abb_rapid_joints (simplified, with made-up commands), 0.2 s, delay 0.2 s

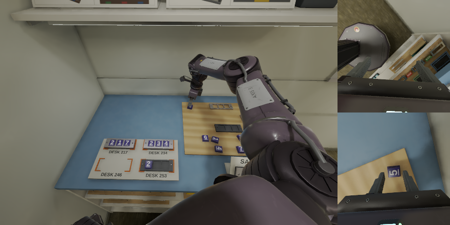R joints 92 47 -128 40 -59 32 -125, 579 -534 57, 10 7 -99, 60 -80 1, 44. L joints -33 8 -19 138 -40 -106 -27, 241 121 30, 7 10 -99, 99 7 7, 110. Torso joints 708. Base. Head -34 46. Camera 121 -48 640, 57 -39 -72, -57 -82 0
T_ROB_R: MoveAbsJ [92.4,46.9,-127.8,40.0,-59.2,31.6,-124.8], v10, fine, tool0;
T_ROB_R: g_MoveTo 43.9;
T_ROB_L: MoveAbsJ [-33.0,8.4,-19.3,138.2,-39.5,-106.1,-26.8], v10, fine, tool0;
T_ROB_L: g_MoveTo 110.0;
Set_torso [708.1];
Set_base [0.0,0.0,0.0];
Set_head [-34.5,46.0];

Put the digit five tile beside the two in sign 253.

T_ROB_R: MoveAbsJ [91.2,46.6,-126.0,38.4,-60.0,31.1,-126.7], v40, fine, tool0;
T_ROB_L: MoveAbsJ [-33.0,8.5,-19.3,138.0,-39.5,-106.0,-26.6], v10, fine, tool0;
Set_torso [709.5];
